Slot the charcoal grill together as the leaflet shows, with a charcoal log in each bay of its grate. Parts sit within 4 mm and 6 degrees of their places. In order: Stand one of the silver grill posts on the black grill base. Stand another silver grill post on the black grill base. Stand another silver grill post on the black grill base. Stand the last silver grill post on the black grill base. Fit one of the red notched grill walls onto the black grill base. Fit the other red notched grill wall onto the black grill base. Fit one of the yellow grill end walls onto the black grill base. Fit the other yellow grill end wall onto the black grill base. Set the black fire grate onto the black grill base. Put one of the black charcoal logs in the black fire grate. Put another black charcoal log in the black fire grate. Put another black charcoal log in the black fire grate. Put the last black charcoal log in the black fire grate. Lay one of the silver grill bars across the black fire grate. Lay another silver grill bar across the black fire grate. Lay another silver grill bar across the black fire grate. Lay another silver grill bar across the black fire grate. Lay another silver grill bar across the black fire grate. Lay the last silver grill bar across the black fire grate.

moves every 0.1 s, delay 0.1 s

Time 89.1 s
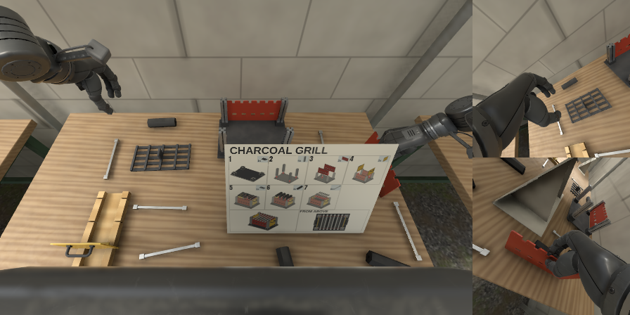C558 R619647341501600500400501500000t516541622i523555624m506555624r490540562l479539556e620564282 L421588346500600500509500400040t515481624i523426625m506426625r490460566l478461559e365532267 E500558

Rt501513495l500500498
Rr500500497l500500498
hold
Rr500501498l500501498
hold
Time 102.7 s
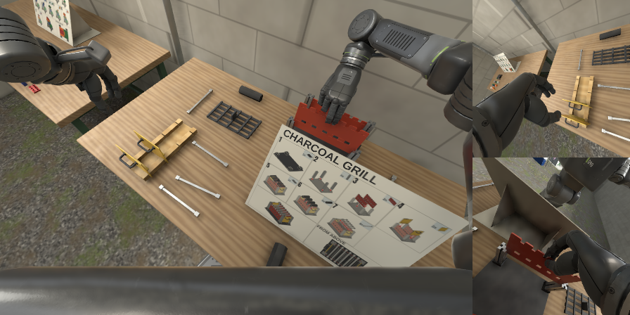C558 R566614354500599489446491416000t515540624i523553625m507553625r490543556l478542551e592552309 L421589345500600500509500400040t515481624i523426625m506426625r490460566l478461559e365532266 E500558

R501532499e490516504
R501532498e490516504
R500529498
R500521499
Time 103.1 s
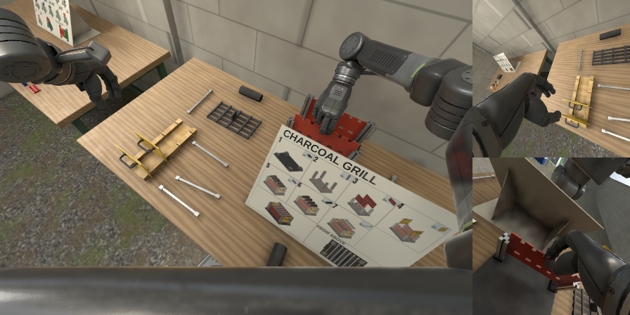C558 R566627354500599489446491416000t515540624i523554625m507553625r490543556l478542551e588559311 L421589345500600500509500400040t515481624i523426625m506426625r490460566l478461559e365532266 E500558

R500514499
R500506499
hold
hold
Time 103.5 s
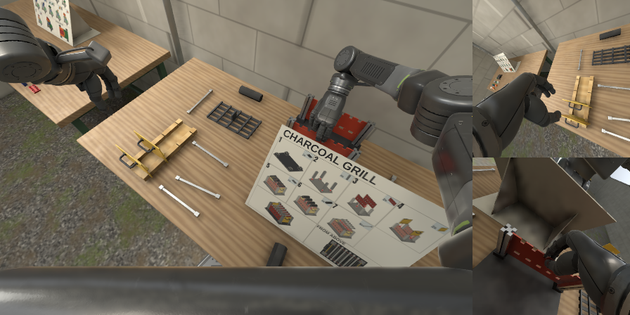C558 R566634354500599489446491416000t515540624i523554625m507553625r490543556l478542551e586563311 L421589345500600500509500400040t515481624i523426625m506426625r490460566l478461559e365532266 E500558

R500498499
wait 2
Rt501509497i499496499m499496498 L500500499t500498500i500501500m500501500
R501496499t500499500i500499500m500499500 L499502498500502500500t501491499i500504499m500504499r500499499l501500499
R501492499i500501500m500501500 L497507497500505500500t500497500i500502500m500501500r500499500l501500500
R501487499t500499500i500501500m500502500 L494514497501508500500t500491498i500505499m500504499r500500498l501500499
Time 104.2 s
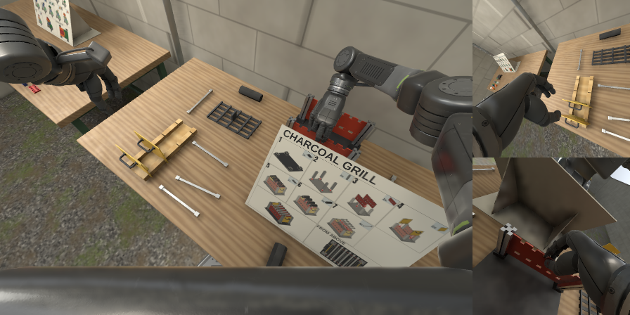C558 R566634354500599490446491416000t515539624i523554626m507553625r490543556l478542551e586563311 L421589345500600500508500400036t515478624i523427625m506427625r490460566l478461559e365532266 E500558

R500477498500501500500t500499500i500503500m500503500 L490524496501513500500t499503501i500499501m500499501r500500501l500500501e493521488
R501469498500502500500t500498500i500503500m500503500 L488532495501517500500
R501466497501506500500t500492500i500508500m500509500r500500503l501498502 L487536495502519500500
R502468497501510500500t500487500i500513500m500513500r500499504l500499503 L487539496502520500500i500499500
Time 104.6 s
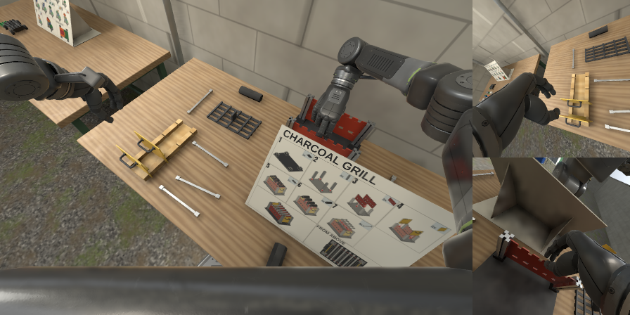C558 R566627354500599490445491417004t515537624i523557626m507556625r490543556l478542551e589559310 L418598344500600500492500400033t515476624i523428626m506428625r490460566l479461559e363539262 E500558

R503472496501515500500t500484500i500516500m500516500r500498507l501498506e523483488 L488540496502521500500
R503477496501518500500l500499504e524485485 L489540496502521500500e497516493
R503480495501521500500r500500504e526487482 L490540496501520499500e499515497
R503481495502521500500r500500502l500500502 L491539496501519499500
